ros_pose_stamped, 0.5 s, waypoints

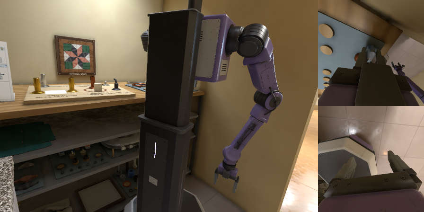R 199 -242 420, 0 0 -100, 0 -100 0, 94. L 630 210 894, 0 0 -100, -1 -100 0, 29. Base. Camera -688 -356 1082, 80 54 -27, 58 -81 7
right_pose: {position: {x: 0.1993, y: -0.2416, z: 0.4202}, orientation: {x: -1.000, y: 0.000, z: 0.000, w: 0.000}}
right_gripper: {position: 0.0940}
left_pose: {position: {x: 0.6303, y: 0.2105, z: 0.8942}, orientation: {x: 1.000, y: -0.007, z: 0.000, w: 0.000}}
left_gripper: {position: 0.0292}
base: {forward: 0.0000, left: 0.0000, turn_left: 0.000}

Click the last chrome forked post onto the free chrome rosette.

right_pose: {position: {x: 0.1986, y: -0.2420, z: 0.4205}, orientation: {x: -1.000, y: 0.000, z: -0.001, w: 0.001}}
left_pose: {position: {x: 0.6303, y: 0.2105, z: 0.9382}, orientation: {x: 1.000, y: -0.001, z: -0.001, w: 0.000}}
left_gripper: {position: 0.0006}
base: {forward: 0.0000, left: 0.0000, turn_left: -0.001}
